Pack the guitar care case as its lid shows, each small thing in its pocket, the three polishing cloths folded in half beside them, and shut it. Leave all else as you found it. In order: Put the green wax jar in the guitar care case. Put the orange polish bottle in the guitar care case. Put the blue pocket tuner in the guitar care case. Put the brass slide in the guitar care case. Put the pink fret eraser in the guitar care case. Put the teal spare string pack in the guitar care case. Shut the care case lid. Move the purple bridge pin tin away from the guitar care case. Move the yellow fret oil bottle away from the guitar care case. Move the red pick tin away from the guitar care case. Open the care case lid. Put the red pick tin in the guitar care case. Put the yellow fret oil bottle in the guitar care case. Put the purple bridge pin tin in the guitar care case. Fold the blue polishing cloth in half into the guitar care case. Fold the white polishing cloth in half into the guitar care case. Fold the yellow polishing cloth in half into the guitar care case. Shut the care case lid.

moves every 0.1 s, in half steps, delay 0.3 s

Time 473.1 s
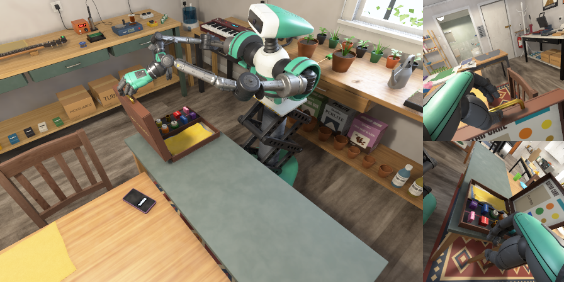C543 R425688590503600492533491406014t515532624i523561626m506562625r490540566l479539559e482663653 L404643479447584511572538558022t515471624i523435625m506435625r490460566l479461560e527643483

L493506502
L496510502
L496508502
L494508501
hold
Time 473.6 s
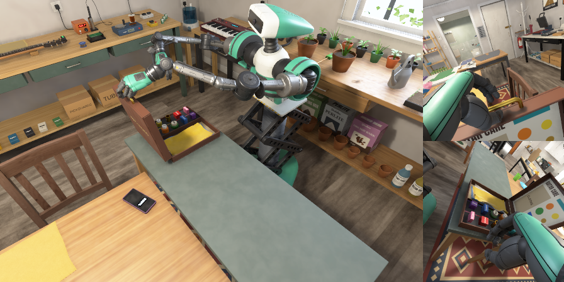C543 R425688590503600492533491406014t515532624i523561626m506562625r490540566l479539559e482663653 L402645479446584511572538558021t515472624i523435625m506435625r490460566l479461560e526643484

L498504499e500492500
Le501494498
Lt500503501
L500502500t499503501
Lt499502501i500501500m500501500
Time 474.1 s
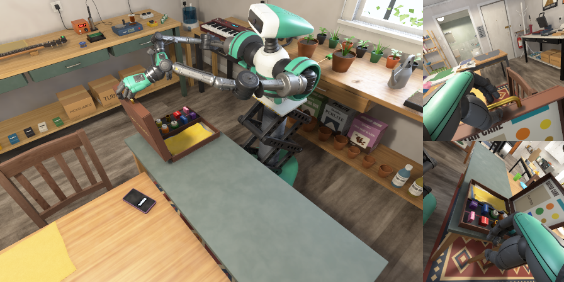C543 R425688590503600492533491406014t515532624i523561626m506562625r490540566l479539559e482663653 L401647479446584511572539558020t515470624i523435625m506435625r490460566l479461560e526642485

Lt499497500i500505500m500505500
Lt499496500
Lt499496500i500505500m500505500
Lt500497500i500505500m500505500
Lt500501500i500505500m500505500
Lt500502500i500506500m500505500
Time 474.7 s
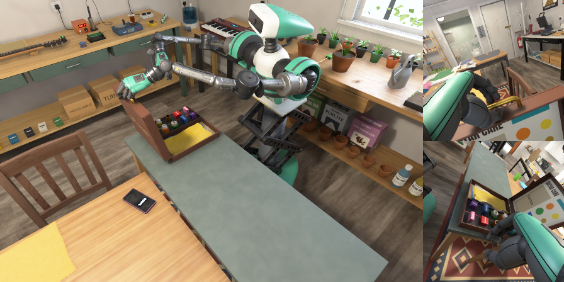C543 R425688590503600492533491406014t515532624i523561626m506562625r490540566l479539559e482663653 L401647479446584511572538558012t515467624i523439625m506439625r490460566l479461560e526642485

Li500506500m500505500
Lt499500500i500504500m500503500
Lt500495499i499502499m500501499l500500499
Lt501489497i499503498m499502498r500500497l500500497
Lt501486496i499505497m499504497
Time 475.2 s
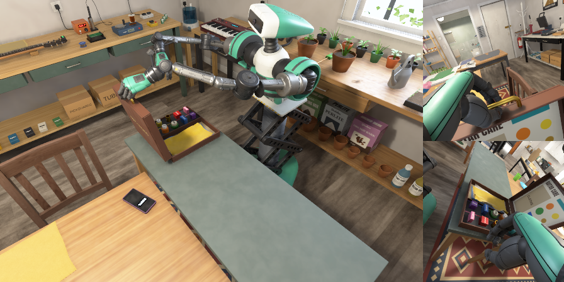C543 R425688590503600492533491406014t515532624i523561626m506562625r490540566l479539559e482663653 L401647479446584511572538558005t515467624i524447626m507447625r490460566l479461560e526642485

Lt501493498i500502498m500501499r500500497l501500497
Lr500500497l501499498
Lt501493498i499503499l501499498
L501496498502500501500t501491497i499504499m500501500r500500497l500500498
Lt501489496i498505498m500502499r500500497l500500498
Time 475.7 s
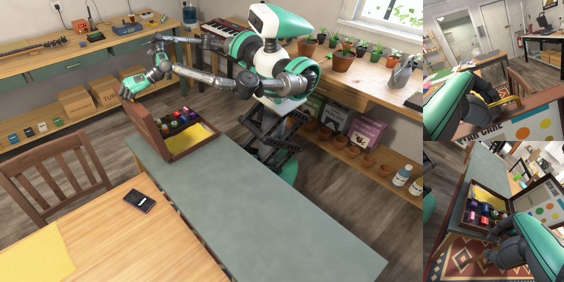C543 R425688590503600492533491406014t515532624i523561626m506562625r490540566l479539559e482663653 L401648479447584511572538558000t515464624i524447624m506450623r490460562l479460556e526642485

Lt502487496i498506498m500503499l500500498
Lt502487495i499506497r500499497l500499498
Ll500499498
L504494501t502486495i499507497m499502499
L508492506499500502500r499499499l500499499
L517490514497500503500
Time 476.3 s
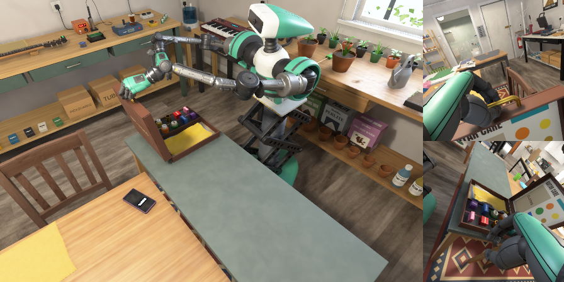C543 R425688590503600492533491406014t515532624i523561626m506562625r490540566l479539559e482663653 L401648479446584511572538558000t515463623i523448625m506452622r490460558l479460553e526642484

L530488524496500505500i498508497r500498499e519502454
L540486530496500505500
L546488535495502506500
L548488536495502506500
L548490536495502506500i498509497
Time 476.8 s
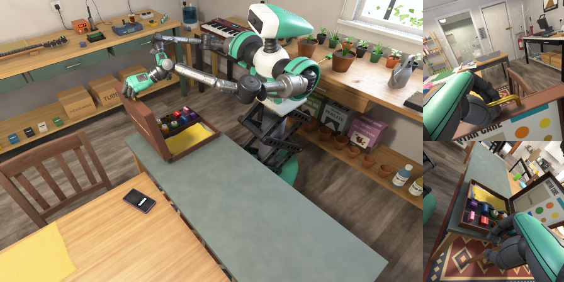C543 R425688589503600492533491406014t515532624i523561626m506562625r490540566l479539559e482663653 L405647482444582509570541558000t515462623i524447625m505452622r490458556l478458551e530644475

L548494536495500506500
L550496537495500506500e520502472
L547500538495502506500e516500477
L547502538495502506500e518502478
L548504536495500506500
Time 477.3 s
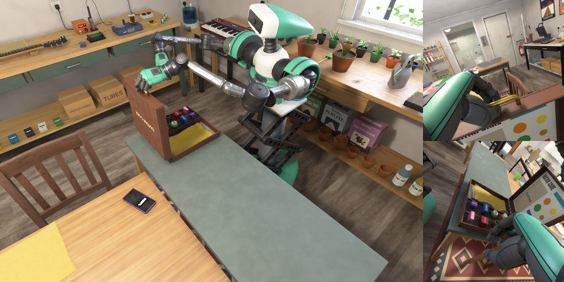C543 R425688590503600492533491406014t515532624i523561626m506562625r490540566l479539559e482663653 L417645492439579505567549556000t515462623i524448625m505453622r490457556l478458551e536646465

L546506535493500505500m500502500
L545510536495502503500
L545512536496502505500m500502499
L545514536495500506500t502487496e508506491
L544516535495500506500e506502492
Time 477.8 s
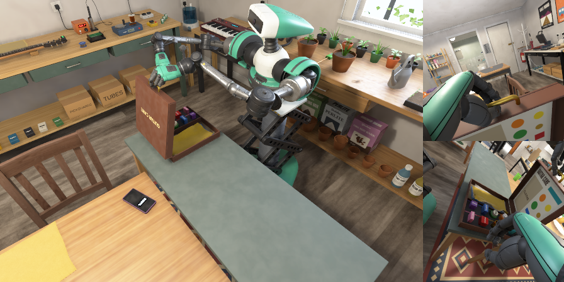C543 R425688590503600492533491406014t515532624i523561626m506562625r490540566l479539559e482663653 L427646501434575501564556553000t515462623i524448625m505453622r490457556l478458551e539647461

L542518534493500505500
L542520534493500505500t502487495i498509496
L542522534495502506500
L542524534495502506500t502486495m500502499
L541526533495500506500e499508502
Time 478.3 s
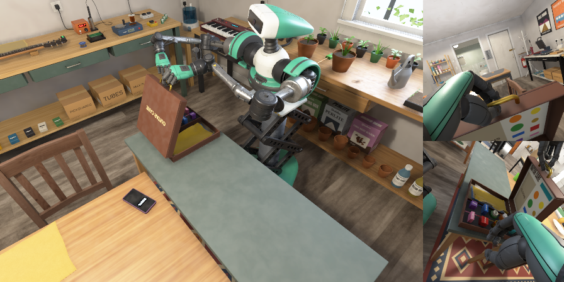C543 R425688590503600492533491406014t515532624i523561626m506562625r490540566l479539559e482663653 L440651511429570497560563550000t515461623i524448625m505453622r490457556l478458551e541650459

L539528531493500505500e497506503
L531524525495500503500e497506503
L522516518
L511508509499500502500
hold
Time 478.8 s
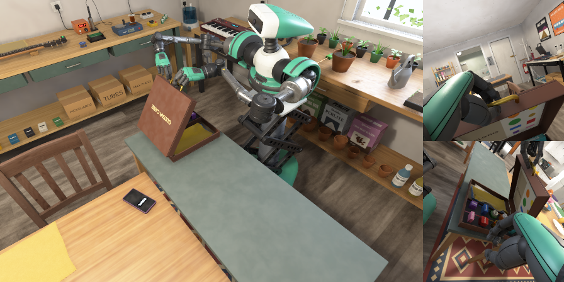C543 R425688590503600492533491406014t515532624i523561626m506562625r490540566l479539559e482663653 L450658519425566494556569546000t515462623i524449625m505453622r490457556l478458551e541653459

hold
L506502505
L512510510498502499500
L523520519497502503500
L531530525496502505500
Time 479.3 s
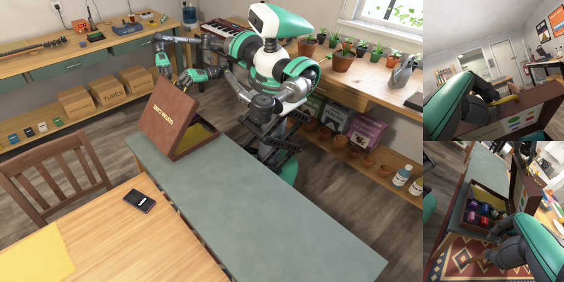C543 R425688590503600492533491406014t515532624i523561626m506562625r490540566l479539559e483663653 L452660521424565493555570546000t515462623i524449625m505454622r490457556l478458551e541654459

L534536528495500506500e490512510
L534538528495500506500e487510516
L533540529493500505500t503485495
L533540526493502505500
L533542526495502506500
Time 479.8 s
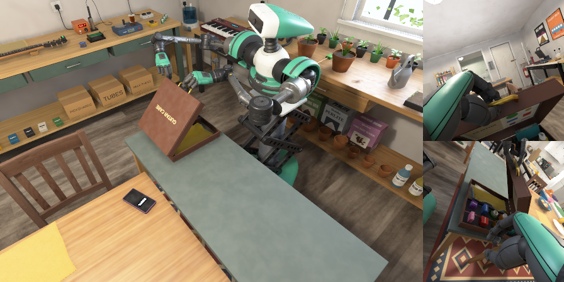C543 R425688590503600492533491406014t515532624i523561626m506562625r490540566l479539559e482663653 L459668526421561491552574543000t515462623i524449625m505454621r490457556l478458551e539658461

L530544524494500508500
L530544524494500508500
L528546523495500506500
L525546523495500506500e495544519
L525548523495500506500e502558517
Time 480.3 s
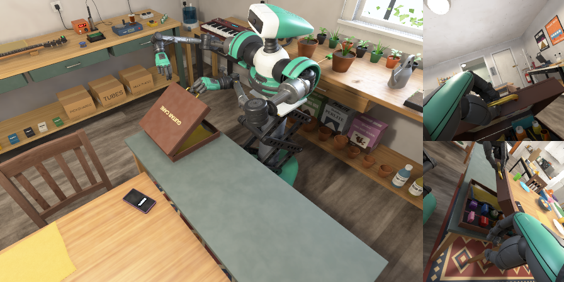C543 R425688590503600492533491406014t515532624i523561626m506562625r490540566l479539559e482663653 L467679532418555488548579538000t515461624i524449625m505454622r490457556l478458551e536664466

L525550520495502506500e507562516
L523550519495502506500e512560514
L521550519494500508500e515558517
L519550518492500507500t504486495e517556517
L519552518493500505500e520556516
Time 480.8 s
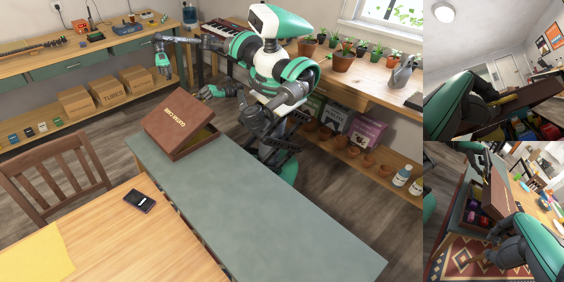C543 R425688589503600492533491406014t515532624i523561626m506562625r490540566l479539559e482663653 L473693537414549486543584535000t515461624i524449625m505454622r490457556l478458551e537678470

L517552517495502506500e524556514
L514544514495502506500e526550513
L511536512e525544510
L510524510499500502500e521534506
L508512509499500502500e516522505
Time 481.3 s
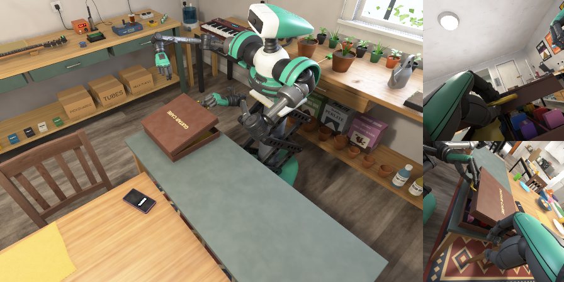C543 R425688589503600492533491406014t515532624i523561626m506562625r490540566l479539559e482663653 L476707540411543483537588530000t515461624i524449625m505453622r490457556l478458551e542693474

L507504508e509512502
hold
hold
hold
L505498507t505486495
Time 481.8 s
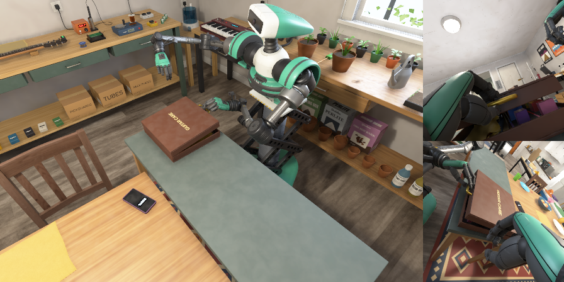C543 R425688589503600492533491406014t515532624i523561626m506562625r490540566l479539559e482663653 L477712541411541482535589529000t515461624i524448625m505453622r490457556l478458551e546698475

L503500505e507506501
L503504505497502500500e513512500
L505508504e514516501
L503510503e514518501
L502508504499500502500e514516501
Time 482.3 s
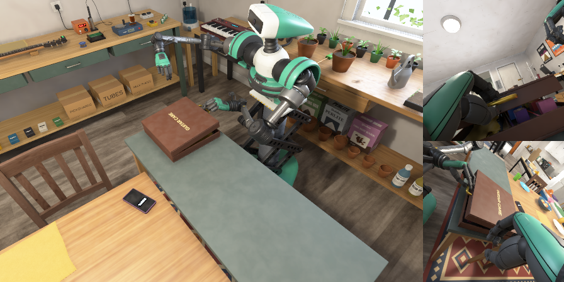C543 R425688589503600492533491406014t515532624i523561626m506562625r490540566l479539559e482663653 L477712541410540482535589528000t515461624i524448625m505454622r490457556l478458551e547699475

L502508501i496510496e515514504
L502508501e516514503
L502510501e516516503
L500508503e514516501
L502508501499500502500t505486495i499509497m500502500e515514504
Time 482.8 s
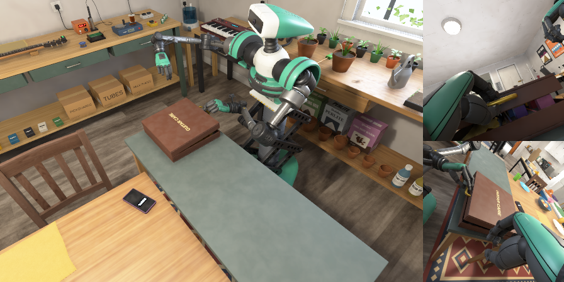C543 R425688590503600492533491406014t515532624i523561626m506562625r490540566l479539559e483663653 L477715541410539482534590528000t516460623i523449625m505454622r490457556l478458551e551703476

L502508501e515514504
L502508501e516514503
L500508503e516514503
L500508503t504486495i497511496m500503499e515514504
L500510503497502500500e515514504
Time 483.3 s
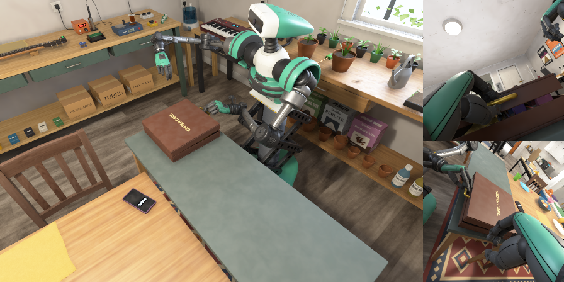C543 R425688590503600492533491406014t515532624i523561626m506562625r490540566l479539559e482663653 L478717541410538481533591527000t516460623i524448626m505454622r490457556l478458551e555707477

L500512503e515512504
L500512503t503488496i498511496
L500514503498500499500
L500516503
L499498502500500500500
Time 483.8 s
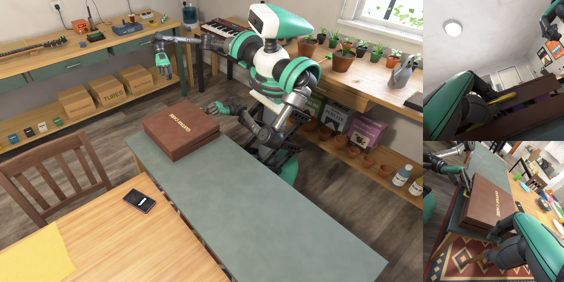C543 R425688589503600492533491406014t515532624i523561626m506562625r490540566l479539559e482663653 L478718541409537482532591526000t517458623i523447626m506454622r490457556l478458551e558710477

Lt501491496i496513495
hold
hold
hold
hold
